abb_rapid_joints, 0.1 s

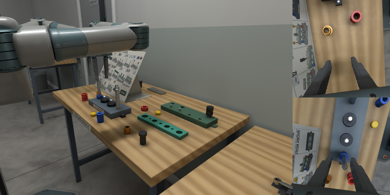R joints 94 7 -84 105 -85 96 6, 483 80 163, 0 0 -100, -100 -6 0, 48. L joints 117 62 -117 127 98 -81 -25, 472 330 133, 0 0 -100, -100 -6 0, 52. Torso joints 660. Base. Camera 81 -902 399, 55 76 -33, 81 -59 0
T_ROB_R: MoveAbsJ [93.8,6.9,-83.6,105.4,-84.9,95.6,5.7], vmax, fine, tool0;
T_ROB_R: g_MoveTo 47.7;
T_ROB_L: MoveAbsJ [117.2,61.7,-117.1,126.8,98.1,-80.5,-25.1], vmax, fine, tool0;
T_ROB_L: g_MoveTo 51.7;
Set_torso [659.8];
Set_base [0.0,0.0,0.0];

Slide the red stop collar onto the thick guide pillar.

T_ROB_R: MoveAbsJ [92.7,13.6,-83.8,106.1,-85.8,95.9,-0.4], vmax, fine, tool0;
T_ROB_R: g_MoveTo 55.7;
T_ROB_L: MoveAbsJ [117.1,61.6,-117.1,126.8,98.2,-80.5,-25.1], vmax, fine, tool0;
Set_base [0.2,0.0,0.0];
